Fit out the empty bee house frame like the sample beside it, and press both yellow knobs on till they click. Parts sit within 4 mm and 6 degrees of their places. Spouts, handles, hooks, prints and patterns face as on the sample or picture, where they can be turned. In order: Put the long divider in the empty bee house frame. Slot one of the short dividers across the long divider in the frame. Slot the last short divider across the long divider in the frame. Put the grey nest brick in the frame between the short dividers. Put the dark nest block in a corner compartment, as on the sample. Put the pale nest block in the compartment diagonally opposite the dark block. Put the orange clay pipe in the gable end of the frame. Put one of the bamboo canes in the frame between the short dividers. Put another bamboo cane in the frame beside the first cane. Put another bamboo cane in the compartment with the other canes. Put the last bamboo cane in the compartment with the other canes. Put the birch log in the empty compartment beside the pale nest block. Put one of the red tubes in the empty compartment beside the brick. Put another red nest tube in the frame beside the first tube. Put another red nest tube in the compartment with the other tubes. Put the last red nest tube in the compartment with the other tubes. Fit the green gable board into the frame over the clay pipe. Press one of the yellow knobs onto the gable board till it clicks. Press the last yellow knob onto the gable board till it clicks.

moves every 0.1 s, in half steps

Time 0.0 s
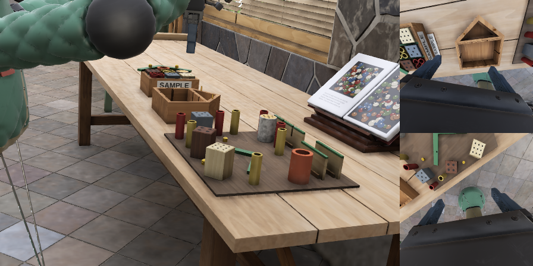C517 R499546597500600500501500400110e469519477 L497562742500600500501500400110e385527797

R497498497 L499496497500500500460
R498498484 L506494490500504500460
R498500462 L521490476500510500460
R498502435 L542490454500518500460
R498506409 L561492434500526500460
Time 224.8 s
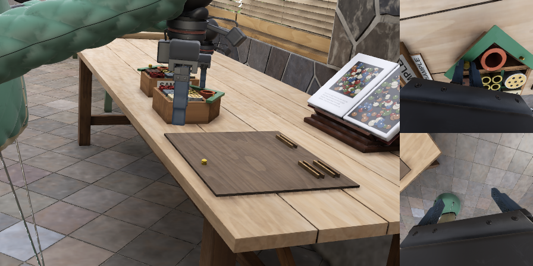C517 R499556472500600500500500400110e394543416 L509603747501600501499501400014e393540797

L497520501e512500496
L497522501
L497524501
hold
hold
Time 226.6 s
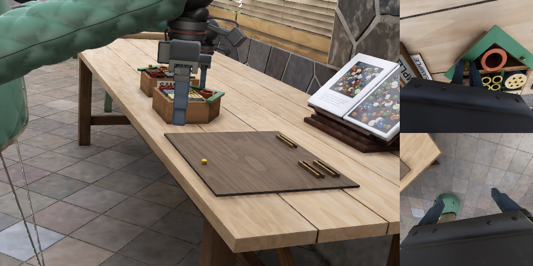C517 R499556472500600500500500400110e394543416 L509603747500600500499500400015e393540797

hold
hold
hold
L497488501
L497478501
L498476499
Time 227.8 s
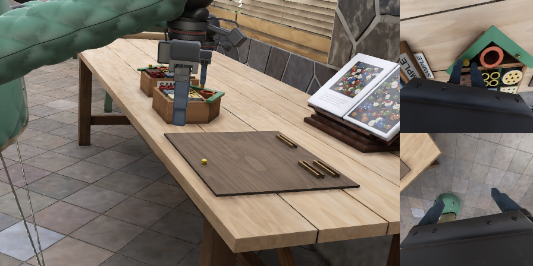C517 R499556472500600500500500400110e394543416 L509599747500600500499500400021e393539797

hold
hold
L498502499
L498508499
L498514499
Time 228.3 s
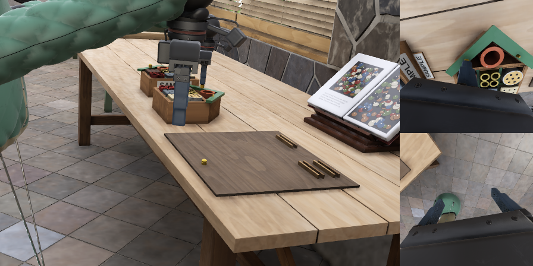C517 R499556472500600500500500400110e394543416 L509600747500600500499500400000e393539797

L498518499
L498524499
L497530501
L497532501
L497532501
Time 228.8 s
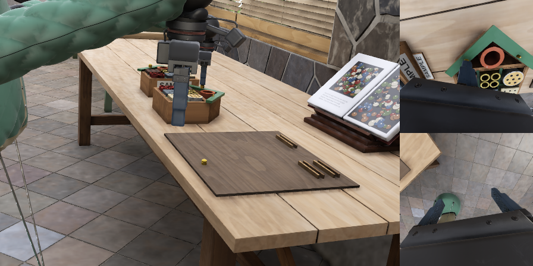C517 R499556472500600500500500400110e395543416 L509600747500600501499501400000e393539797

hold
hold
L497520501
L496508500
L496498500
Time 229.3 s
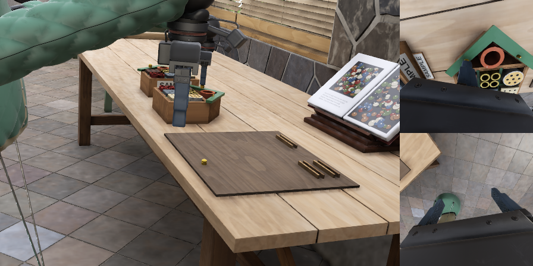C517 R499556472499600500500500400110e395544416 L509600747499600501499501400000e393540797

L496490499498500499523
hold
hold
L497494501
hold
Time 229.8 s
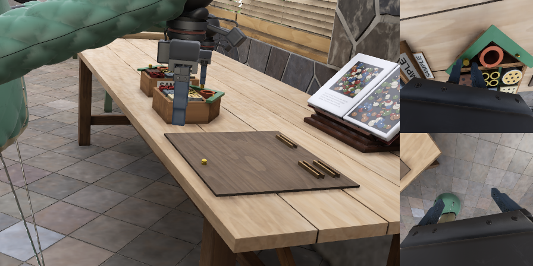C517 R499556472500600500500500400110e394543416 L509599747500600500499500400023e393540797

L498504499e510490496
L498514499
L498516499
L498514499
L498508499
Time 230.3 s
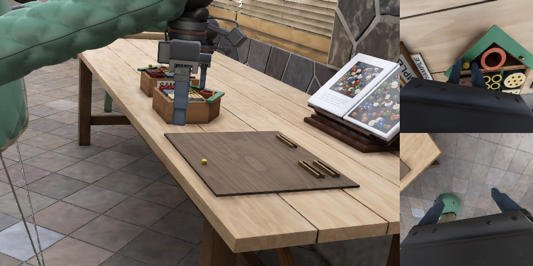C517 R499556472500600500500500400110e395544416 L509603747500600500499500400023e393539797

hold
hold
L497496501500500500477
hold
hold
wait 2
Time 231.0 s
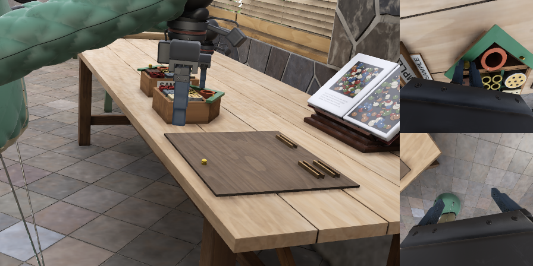C517 R499556472500600500500500400110e395544416 L509603747500600500499500400014e393540797

hold
L498496499
L498494499
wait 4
L498496499501500498510
hold
hold
hold
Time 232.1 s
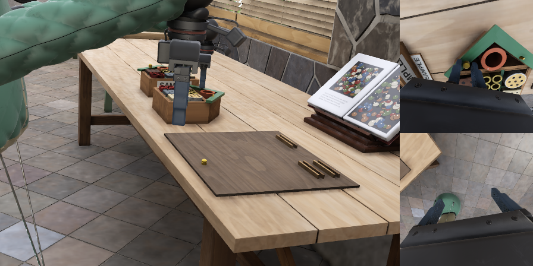C517 R499556472500600500500500400110e395544416 L509603747500600500499500400024e393540797

L498494499
L498482499
L499468493
L499470470
L500482442500500500507
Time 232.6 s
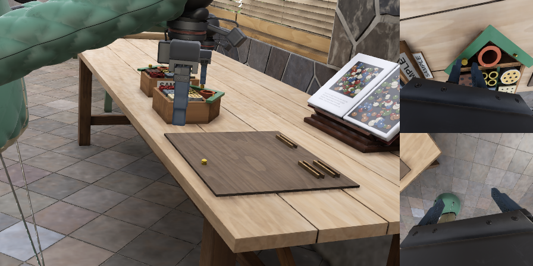C517 R499556472500600500500500400110e395544416 L509598745501600500499500400024e394539796

L500492414e551478482
L503494396e564470474
L502496389e568468471
L501498386
L501498386
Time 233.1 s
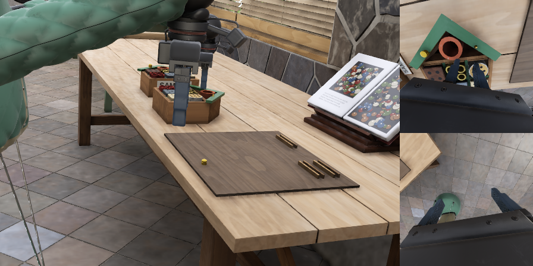C517 R499556472500600500500500400110e395544416 L510598719500600501499501400031e407532791

L503498387
L502498384e581472455
L501498386e584468448
L503496387500498500500e582470447
L503496387e583476443
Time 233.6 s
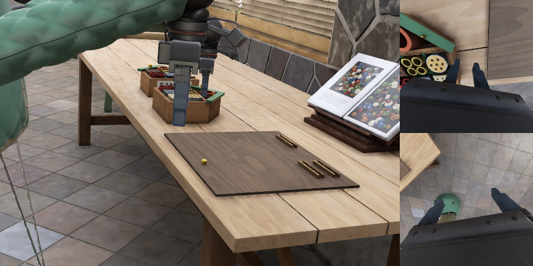C517 R499556472500600500500500400110e394544416 L511598690500600501500501400031e425525780

L501496386e583476439
L500498388e583480434
L502498389e582484430
L502498389e582488425
L502498389498500499500e576484423
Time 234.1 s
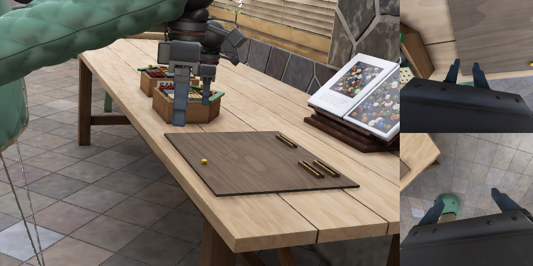C517 R499556472500600500500500400110e394544416 L512598660500600501500501400031e445520764

L502498389e577486417
L502496389e574488413
L502498389e574494407
L503498387e570496406
L503498391e564496405
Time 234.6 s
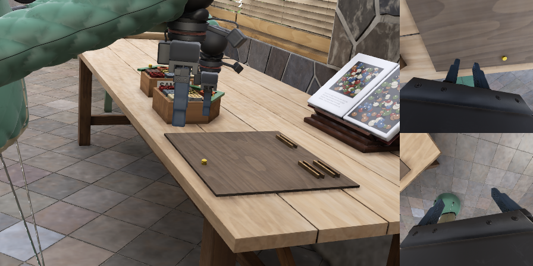C517 R499556472500600500500500400110e394543416 L513598630500600501501501400031e462515743

L503502387e563496398
L501512390e561506397
L501530397e558518398
L500548409e552530409
L501560434e542538428
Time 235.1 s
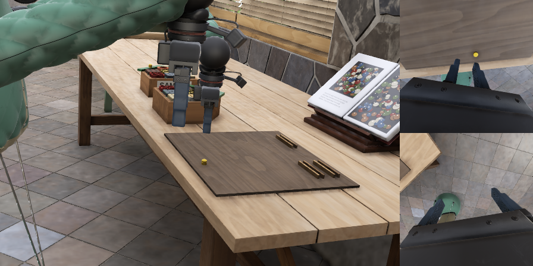C517 R499556472500600500500500400110e395543416 L514604603500600501500501400031e476516719

L499564459e533546451
L498550484e520534471
L497532497
L497512501
L497502501
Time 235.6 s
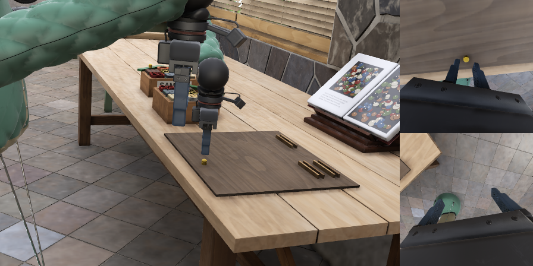C517 R499556472500600500501500400110e395543416 L515616597500600501500501400031e480522713

hold
L499498502
hold
hold
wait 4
L499496504
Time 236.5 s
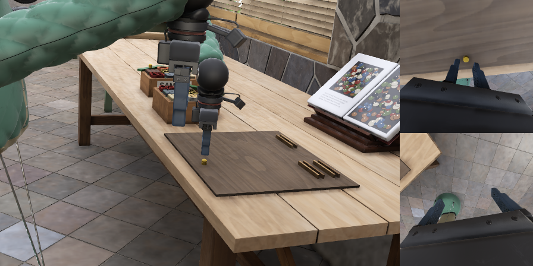C517 R499556472500600500500500400110e395543416 L515616597500600500500500400031e480522713

hold
hold
hold
L497510501
L497524501
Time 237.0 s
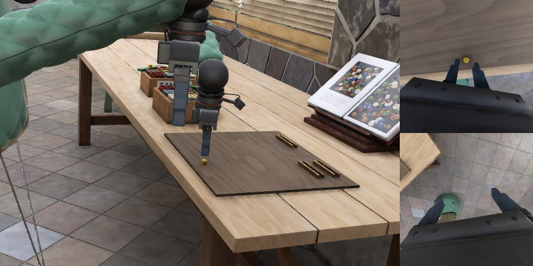C517 R499556472500600500500500400110e395543416 L514617597500600500500500400031e480522713

L497532501
L499530504
L499524504
L499514504
L497506501
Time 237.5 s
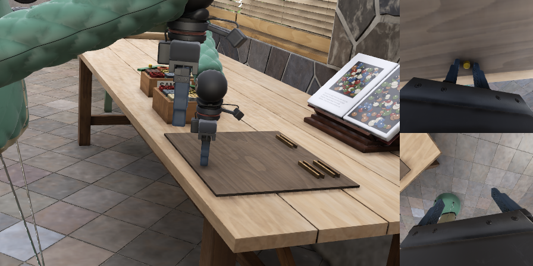C517 R499556472500600500500500400110e395543416 L515624597500600500500500400031e481527712

hold
hold
L499496502500500500469
hold
hold
hold
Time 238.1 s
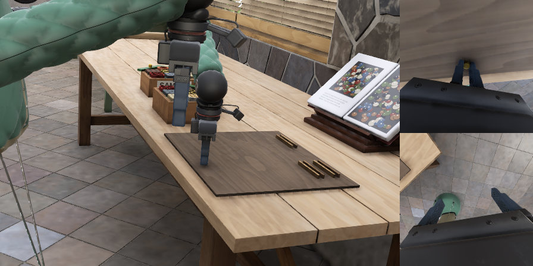C517 R499556472500600500500500400110e395543416 L515624597500600501500501400014e481527712

hold
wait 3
L499476504
L498454506e496480499
L500424517e488468514
L498410532e481462525
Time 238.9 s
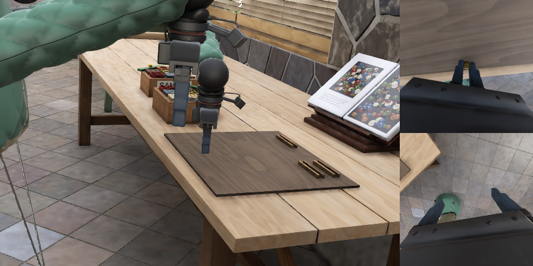C517 R499556472500600500500500400110e395543416 L515613599501600500500500400014e479522714

L500408554e472462543
L500422574e466472557
L504444592e463490571
L503462605e458498578
L503480609e456504577
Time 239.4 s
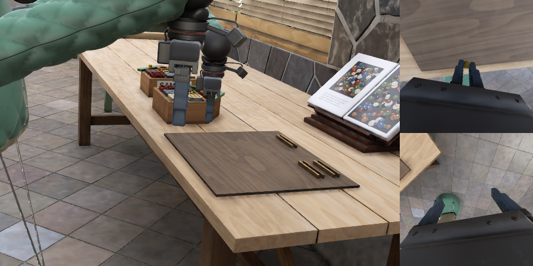C517 R499556472500600500500500400110e395543416 L516598621501600500500500400014e468515733

L503492611e456514577
L503496611e455518575
L503498611500500500500e452518571
L503498611e449518568
L504498614e447520567
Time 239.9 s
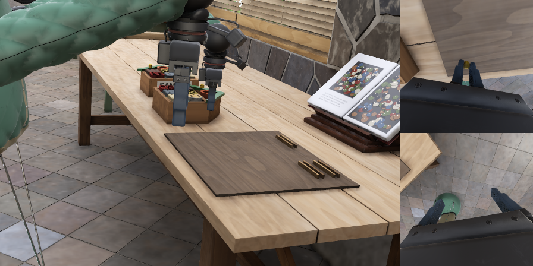C517 R499556472500600500500500400110e394544416 L517598649500600500500500400014e454518754

L504498612e450520560
L504498614e446520560
L502498613e445522556
L503498611e447522550
L504496614e446522549
